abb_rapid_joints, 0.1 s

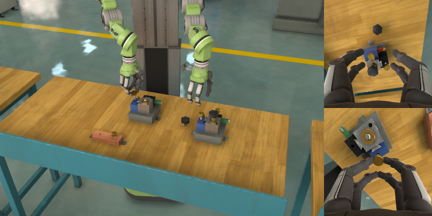R joints -23 -52 90 62 136 125 -158, 364 -78 131, 0 0 -100, 72 -69 0, 18, tips 19 -16 146, 18 18 147, -18 5 142, -18 -5 142. L joints 5 -26 87 45 50 -135 16, 476 232 173, 0 0 -100, -88 48 0, 64, tips 19 40 147, 18 -40 147, -18 -40 147, -18 40 147. Torso joints 839. Base. Camera 1732 171 991, -82 -7 -57, -7 100 -2
T_ROB_R: MoveAbsJ [-22.8,-52.0,90.5,62.0,136.1,125.2,-157.6], vmax, fine, tool0;
T_ROB_R: g_MoveTo 17.8;
T_ROB_R: Set_thumb [18.7,-15.6,146.5];
T_ROB_R: Set_index [18.4,18.2,147.0];
T_ROB_R: Set_middle [-18.4,4.6,142.5];
T_ROB_R: Set_ring [-18.4,-5.2,142.4];
T_ROB_L: MoveAbsJ [5.0,-25.5,86.7,45.1,50.2,-134.6,16.4], vmax, fine, tool0;
T_ROB_L: g_MoveTo 63.6;
T_ROB_L: Set_thumb [18.7,39.7,147.0];
T_ROB_L: Set_index [18.4,-39.8,146.7];
T_ROB_L: Set_middle [-18.4,-39.7,146.8];
T_ROB_L: Set_ring [-18.4,39.6,146.6];
Set_torso [839.4];
Set_base [0.0,0.0,0.0];

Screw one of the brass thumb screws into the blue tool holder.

T_ROB_R: MoveAbsJ [-22.8,-50.4,87.9,63.6,135.7,125.9,-158.1], vmax, fine, tool0;
T_ROB_R: g_MoveTo 3.1;
T_ROB_R: Set_thumb [18.7,10.4,133.5];
T_ROB_R: Set_index [20.4,-19.8,125.0];
T_ROB_R: Set_middle [-18.4,-18.4,128.5];
T_ROB_R: Set_ring [-18.4,17.7,128.5];
T_ROB_L: MoveAbsJ [5.0,-26.1,89.1,42.9,49.8,-134.1,16.0], vmax, fine, tool0;
T_ROB_L: g_MoveTo 64.1;
T_ROB_L: Set_thumb [18.7,40.0,147.0];
T_ROB_L: Set_index [18.4,-40.2,146.7];
T_ROB_L: Set_middle [-18.4,-40.3,146.7];
T_ROB_L: Set_ring [-18.4,39.9,146.6];
Set_torso [835.1];
Set_base [0.0,0.1,0.0];
